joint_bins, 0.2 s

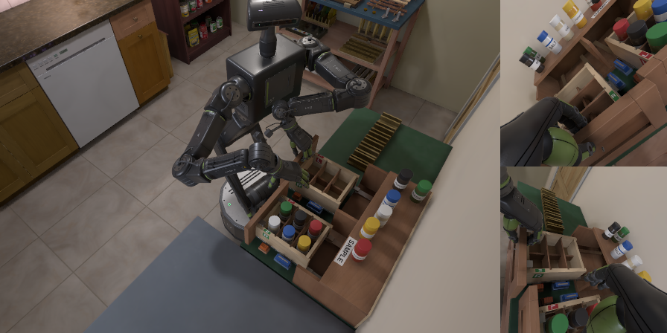R joints 48 63 -23 115 97 -88 -19, 408 -258 264, 0 1 -100, 48 88 0, 96, tips 15 -12 123, 21 106 124, 4 106 125, -13 107 122, -28 104 102. L joints 91 -8 -100 120 62 -112 133, 298 -65 154, 1 10 -99, -99 -15 -3, 12, tips 17 -38 125, 22 -66 125, 3 -65 128, -10 -40 66, -21 -39 60. Torso joints 456. Base. Camera 823 -783 1213, -46 40 -79, 66 75 -1

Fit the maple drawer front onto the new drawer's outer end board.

128 128 128 128 128 128 128 255 128 128 128 128 128 128 128 128 128 128 128 128 128 128 128 118 133 130 132 116 123 126 0 128 128 128 128 128 128 128 128 128 128 128 128 128 128 128 129 128 128 128
